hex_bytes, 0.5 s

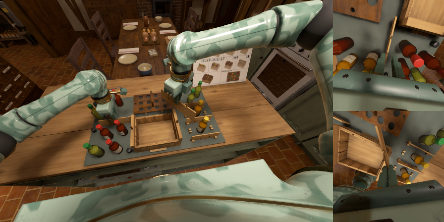R 45 363 312, 0 100 -1, 69 1 73, 3. L -258 465 303, 0 100 -1, 16 -1 -99, 18. Base. Camera 574, 0 82 57, 100 0 0

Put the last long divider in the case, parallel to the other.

82058980D8167FB37AFFB800800800800800800D62800800800
